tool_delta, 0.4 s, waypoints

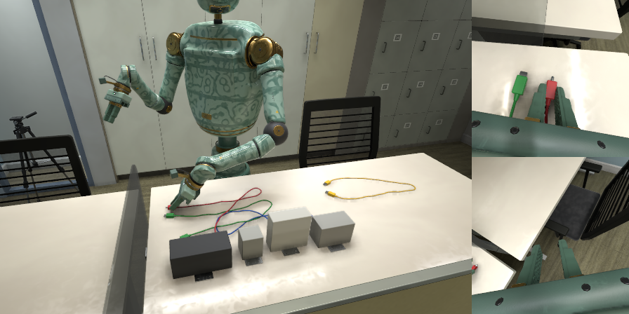R -534 412 1088, -38 77 -51, -80 0 60, 27. L -240 666 835, -63 77 -3, -4 0 100, 14. Base. Camera 685, 0 48 88, 100 0 0

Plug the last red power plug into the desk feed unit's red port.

R500500500 L481493422513501485486 B500500500
